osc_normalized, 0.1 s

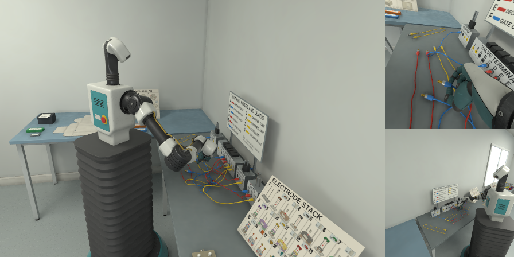R 358 -310 69, -13 40 -91, 95 31 0, 1, tips 17 35 105, 19 57 109, 7 45 62, -11 43 55, -23 43 51. Base. Camera -778 -1104 846, 75 56 -37, 61 -79 4

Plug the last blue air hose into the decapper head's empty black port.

[0.001, -0.019, 0.005, -0.017, 0.013, -0.021, 1.00, 0.000, 0.000, 0.000, 0.000, 0.000, 0.000, 0.000, 0.000, 0.000, 0.000, 0.000, 0.000, 0.000, 0.000, 0.000, 0.000, 0.000, 0.000]
